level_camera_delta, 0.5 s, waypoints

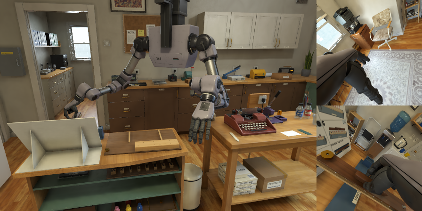R -593 472 1211, 0 100 0, -98 0 -19, 12, tips 15 32 124, 22 59 125, 5 59 125, -12 42 56, -28 39 51. L 163 352 723, 0 100 0, 50 0 87, 96, tips 15 12 123, 26 -105 124, 5 -106 125, -16 -106 122, -40 -102 103. Base. Camera 1478, 0 30 95, 100 1 0

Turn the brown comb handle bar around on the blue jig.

R496496500500545500488t504531487i499484494m500486492r500501500l500501499 L500501500500500500500t500500500 B500500500
